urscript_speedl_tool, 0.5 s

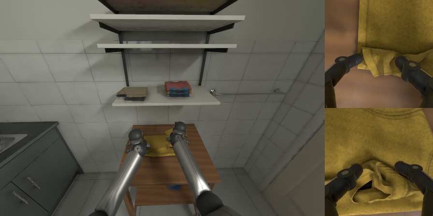R 92 610 598, -4 89 46, 100 1 8, 43, tips 0 -31 145, 23 102 129, 0 29 146, -23 102 129. L -144 616 532, -2 90 43, 100 -1 5, 43, tips 0 31 145, 23 -103 129, 0 -29 147, -23 -102 129. Base. Head -3 29. Camera 1452, 0 48 88, 100 0 0

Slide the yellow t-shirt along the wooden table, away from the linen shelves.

speedl(in_tool([0.034, -0.001, -0.017, 0.00, 0.11, -0.01]), a=5) # right
rq_move(169) # right
set_thumb([0.000, 0.000, 0.000]) # right
set_index([0.000, 0.000, 0.000]) # right
set_middle([0.000, 0.000, 0.000]) # right
set_ring([0.000, 0.000, 0.000]) # right
speedl(in_tool([0.040, -0.005, -0.022, 0.01, 0.07, 0.01]), a=5) # left
rq_move(170) # left
set_thumb([0.000, 0.000, 0.000]) # left
set_index([0.000, 0.000, 0.000]) # left
set_middle([0.000, 0.000, 0.000]) # left
set_ring([0.000, 0.000, 0.000]) # left
set_base([0.000, 0.000, 0.000])
set_head([0.00, 0.00])
